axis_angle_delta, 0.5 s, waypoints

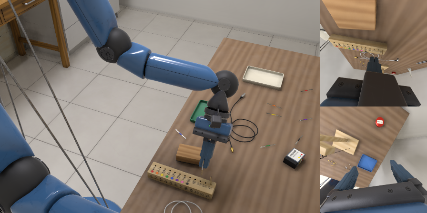R 552 -392 197, 8 -3 -100, 46 -88 6, 94. L 522 71 86, -8 -57 -82, 99 -16 1, 1. Camera 553 -555 815, -19 74 -65, 97 25 0

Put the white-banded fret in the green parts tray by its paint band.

right position: 0.0 0.0 0.0
left position: -1.2 8.9 3.7; rotation: 0.28 -0.93 -0.23 35.3; gripper: 0.0
